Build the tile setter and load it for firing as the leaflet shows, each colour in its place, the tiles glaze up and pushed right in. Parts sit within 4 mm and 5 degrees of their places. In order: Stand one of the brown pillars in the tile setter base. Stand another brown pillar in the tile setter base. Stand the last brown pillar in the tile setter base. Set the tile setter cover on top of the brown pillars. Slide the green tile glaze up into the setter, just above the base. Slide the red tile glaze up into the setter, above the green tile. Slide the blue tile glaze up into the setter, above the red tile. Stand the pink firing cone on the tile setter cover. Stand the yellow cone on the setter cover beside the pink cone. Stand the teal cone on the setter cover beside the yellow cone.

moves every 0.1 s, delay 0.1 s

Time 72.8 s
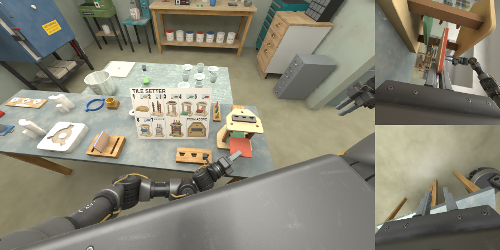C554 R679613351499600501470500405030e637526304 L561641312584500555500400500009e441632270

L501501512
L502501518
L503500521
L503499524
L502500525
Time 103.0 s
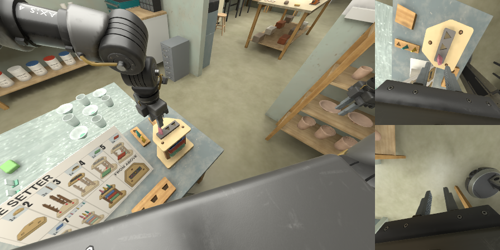C554 R679613351499600501470500405030e637526304 L467598326499600502579502439035e414509305

L462519517499451500500e478509498
L460530518499450500500
L463538517500454500500
L468544514500458501500
L471547512500462501500
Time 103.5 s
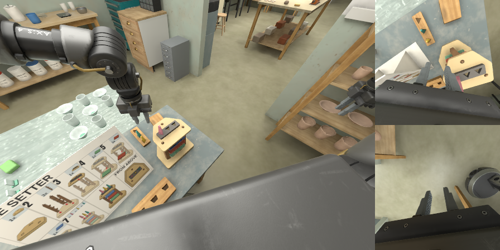C554 R679613351499600501470500405030e638526303 L448612334498600499598502519035e403517304

L473548512501465501500
L475549510501469500500
L481549508500475500500e491536503
L487545505500483500500e496534503
L494535502e497530502
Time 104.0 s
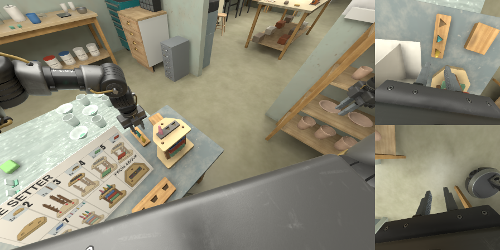C554 R679612351499600501470500405030e638526304 L436640340499600497571503570035e395541307

L498523500501498500500
L500511500
hold
hold
hold
hold
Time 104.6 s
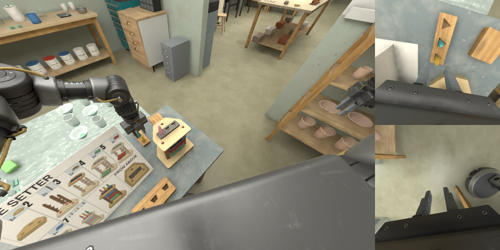C554 R679613351499600501470500405030e637526304 L435646340499600498570502571035e394547308

hold
L500500500
L501500500
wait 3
L499512499500500501500
L499524499
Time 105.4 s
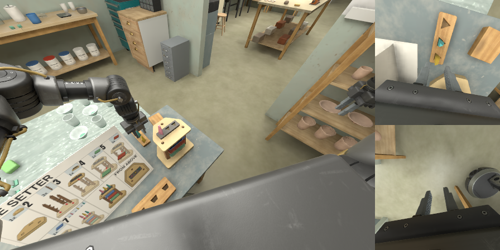C554 R679613351499600501470500405030e637526304 L435648340498600498570503571035e395548308

L499526499
L499519500500500500475
L500510500
L500503499
hold
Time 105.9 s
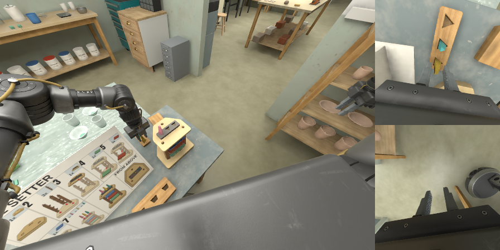C554 R679613351499600501470500405030e638526304 L435656340498600498570503571021e397554308

hold
L500500500500500500496
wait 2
L500497500
L500485500
L501470500500501500500
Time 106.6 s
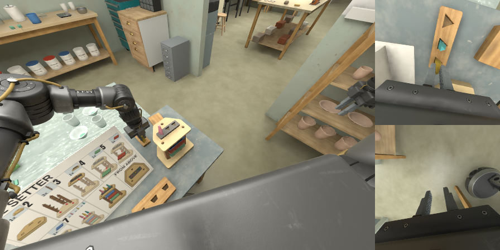C554 R679613351499600501470500405030e637526304 L435654340498600498570503571012e396553308

L507458502500507500500
L514452505500515500500e510462502
L522451507500521500500e519460504
L527451508499525500500
L528452509499527500500
